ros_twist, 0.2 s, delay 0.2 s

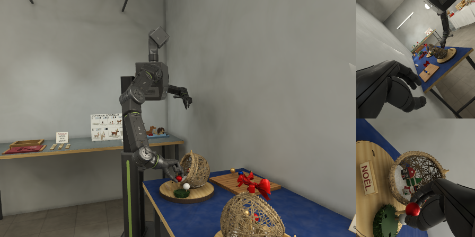R 259 -560 97, 57 -4 -82, 50 80 31, 23, tips 12 21 104, 20 57 105, 5 57 105, -9 36 47, -18 36 42. L 241 331 366, 14 -39 -91, -31 85 -42, 22, tips 12 -22 104, 20 -56 106, 5 -57 105, -8 -34 56, -18 -33 50. Base. Camera 372 -1632 473, -10 99 -10, 99 10 -2

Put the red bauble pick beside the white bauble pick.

right_twist: {linear: {x: -0.005, y: -0.001, z: -0.008}, angular: {x: -0.01, y: 0.00, z: 0.02}}
right_gripper: {position: 0.008}
right_thumb: {thumb_x: 0.000, thumb_y: 0.000, thumb_z: 0.000}
right_index: {index_x: 0.000, index_y: 0.000, index_z: 0.000}
right_middle: {middle_x: 0.000, middle_y: 0.000, middle_z: 0.000}
right_ring: {ring_x: 0.000, ring_y: 0.000, ring_z: 0.000}
right_little: {little_x: 0.000, little_y: 0.000, little_z: 0.000}
left_twist: {linear: {x: 0.000, y: 0.000, z: 0.000}, angular: {x: 0.00, y: 0.00, z: 0.00}}
left_gripper: {position: 0.022}
left_thumb: {thumb_x: 0.000, thumb_y: 0.000, thumb_z: 0.000}
left_index: {index_x: 0.000, index_y: 0.000, index_z: 0.000}
left_middle: {middle_x: 0.000, middle_y: 0.000, middle_z: 0.000}
left_ring: {ring_x: 0.000, ring_y: 0.000, ring_z: 0.000}
left_little: {little_x: 0.000, little_y: 0.000, little_z: 0.000}
cmd_vel: {linear: {x: 0.000, y: 0.000}, angular: {z: 0.00}}
